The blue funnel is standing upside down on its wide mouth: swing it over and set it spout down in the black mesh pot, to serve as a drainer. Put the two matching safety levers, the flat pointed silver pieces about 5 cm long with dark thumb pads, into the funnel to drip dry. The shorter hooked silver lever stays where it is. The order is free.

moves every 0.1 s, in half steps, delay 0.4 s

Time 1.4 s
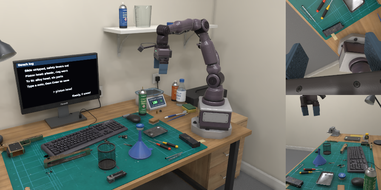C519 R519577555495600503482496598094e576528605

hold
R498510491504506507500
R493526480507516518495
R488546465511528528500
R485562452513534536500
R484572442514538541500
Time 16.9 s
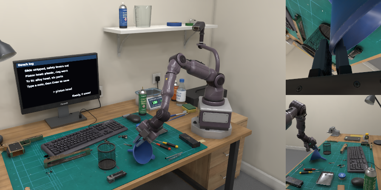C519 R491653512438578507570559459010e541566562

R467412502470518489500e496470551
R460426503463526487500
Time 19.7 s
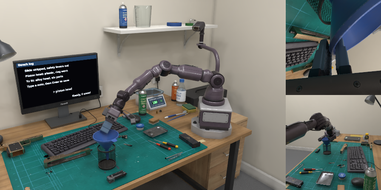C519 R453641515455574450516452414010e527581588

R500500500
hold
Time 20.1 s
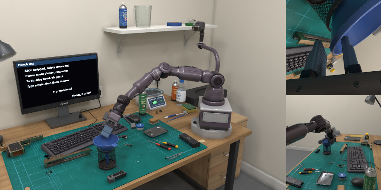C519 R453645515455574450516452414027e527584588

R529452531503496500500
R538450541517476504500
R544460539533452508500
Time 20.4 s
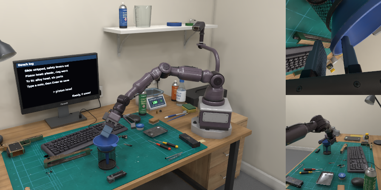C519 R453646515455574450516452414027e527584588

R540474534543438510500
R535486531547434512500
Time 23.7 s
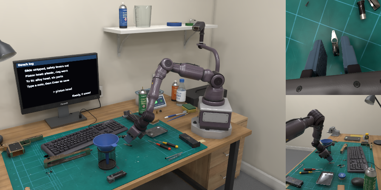C519 R479669548447581526544500590026e528579585

hold
R500500500500502500500
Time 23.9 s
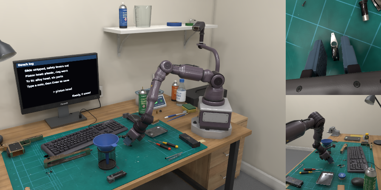C519 R478672549447581526544500590026e528581585

R500500500500502500473
hold
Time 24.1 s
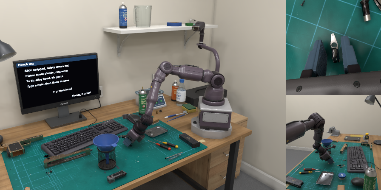C519 R478673549447581526544500590026e528582584

hold
hold
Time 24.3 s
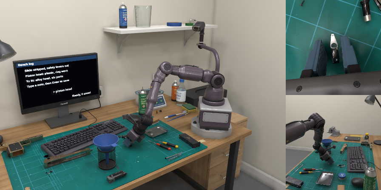C519 R478674549447581526544500590026e528582584

hold
hold
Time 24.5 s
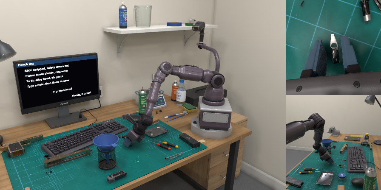C519 R478674549447581526545500590026e528582584

R503480497e501490510
R501456492500498500500
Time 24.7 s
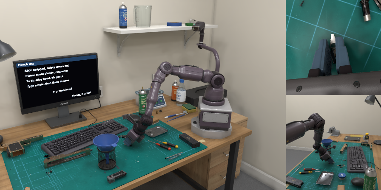C519 R478674549447581526545500590011e528582584

R492428478499488498500
R487408464500478497500
R481404450500470494500
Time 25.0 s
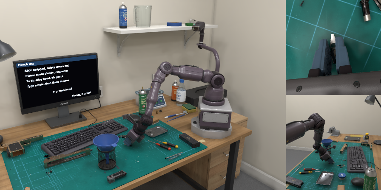C519 R478673549447581526545500590011e528582584

R473410441500462494500e512468508
R471418435499458496500e505484506
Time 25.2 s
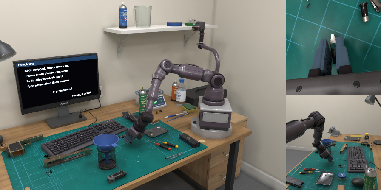C519 R478669548447581526544500590011e528579586

R468428430499456496500
R464438425500454494500
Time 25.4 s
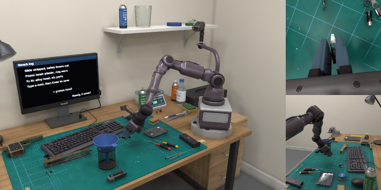C519 R476656543446582520534499594011e530573586

R464450418500454494500
R460468408499456496500
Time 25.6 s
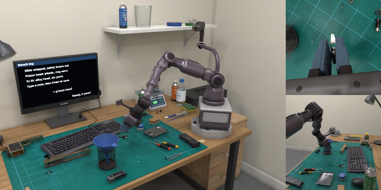C519 R473647536445583512519499598011e531569587

R459486406499460496500
R465506422500472497500
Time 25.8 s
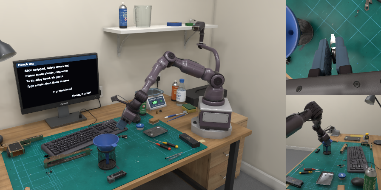C519 R469639528446584502503499600011e532569587

R474520446500486500500
R486516472
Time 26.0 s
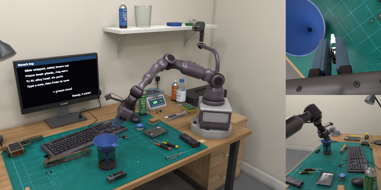C519 R465634519449586493486499599011e531571583

R498508491
R500502500
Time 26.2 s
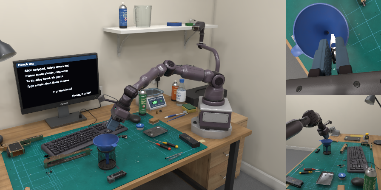C519 R461633509452587486472500596011e531578576

hold
R498502501500498500500
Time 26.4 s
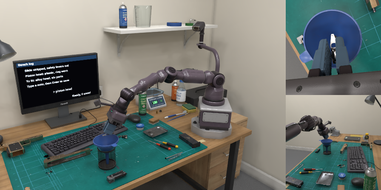C519 R458635504453587484469500595011e532585568

R497506497500490500500
R496514495500482500500
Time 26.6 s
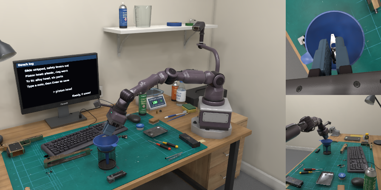C519 R458636503452586484469500595011e532586566

R495520494500474500500
R496526495500470500500
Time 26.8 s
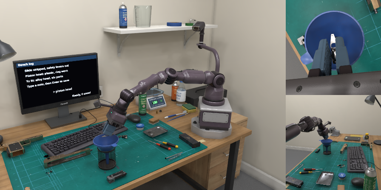C519 R458636503452586484469500595011e532586566

R496540495500476500500
R496552498500484500500
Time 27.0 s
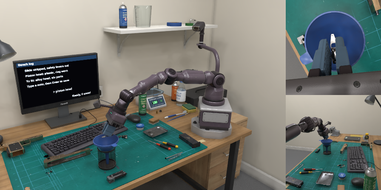C519 R458637503453586482464500593011e532587566

R497544497
R499530498500498500512
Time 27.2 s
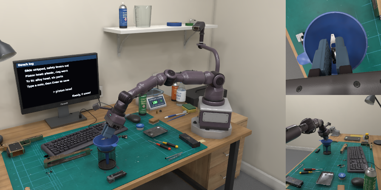C519 R457639502455586477454500589011e531589567

R502516499
hold
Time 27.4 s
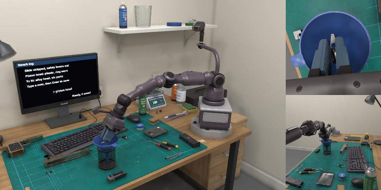C519 R457644502457586474447500585011e531592567

hold
hold
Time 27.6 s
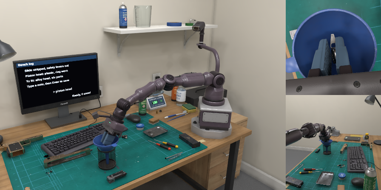C519 R457649502458586472445500584011e531595567

hold
R505468506e493480519
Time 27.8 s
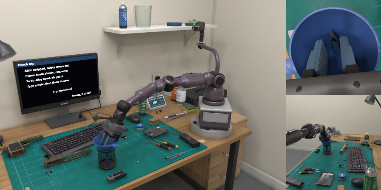C519 R457650502458586472445500584023e531596566

R510434515
R518412540500502500500
R526412564500506500500
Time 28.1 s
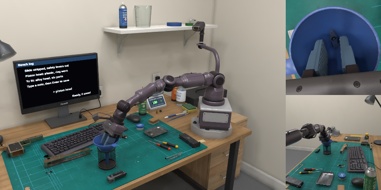C519 R457650502458586473445500584023e531596566

R530436593498514501500
R536468612500522503505e513420613
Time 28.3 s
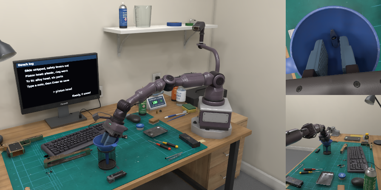C519 R457647502458587473445500584023e530594568

R536500622498526504500
R533522622498526504506
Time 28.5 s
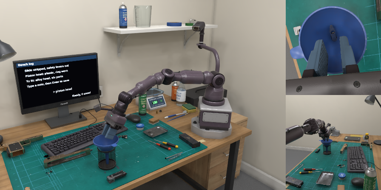C519 R459638506458586473446500584023e529586575

R529542620500526503500
R525554615500526503504e524474559
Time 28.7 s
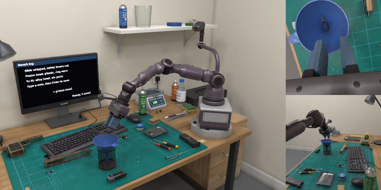C519 R462630515455586474450500586023e529575587

R524564611498528504500e516490552
R522572605498528504504e509502545
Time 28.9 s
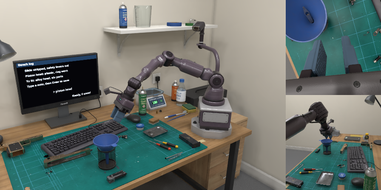C519 R467629529451585478458499591028e532568599

R518582595498526504500e498522541
R515588585498524504500e490542540
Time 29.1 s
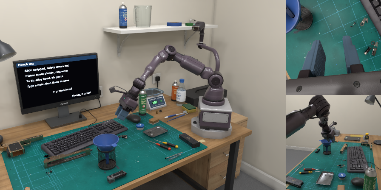C519 R470633542448584483467499594031e535562606

R507578560500518503500e486548530
R501560531500510500500
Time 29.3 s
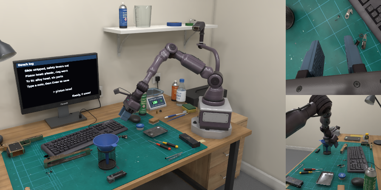C519 R473640554445583488477499597035e537561612

R499534511500504500500
hold
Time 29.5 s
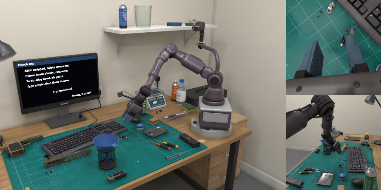C519 R475649565443582493487500599039e537563616

hold
hold
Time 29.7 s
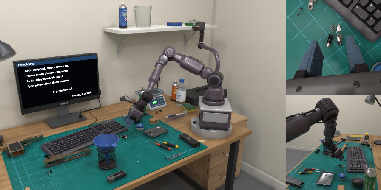C519 R476658572441581497494500600039e535568620

hold
R500520500500504500482
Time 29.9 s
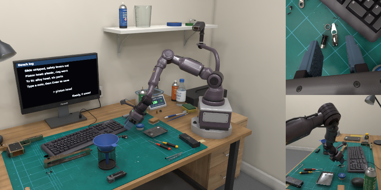C519 R476662573441581497496500600039e534572621

R502542499500508500500
R496546498500506500500
R492538499
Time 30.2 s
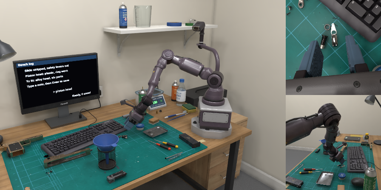C519 R476662573441581498496500600039e534572621

R490526501
R490518501
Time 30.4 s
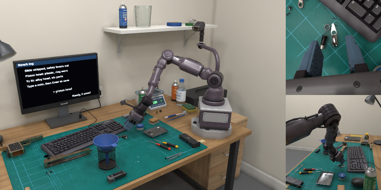C519 R476664573441581498497500600037e534573620

R487510500
R486504499e497512500
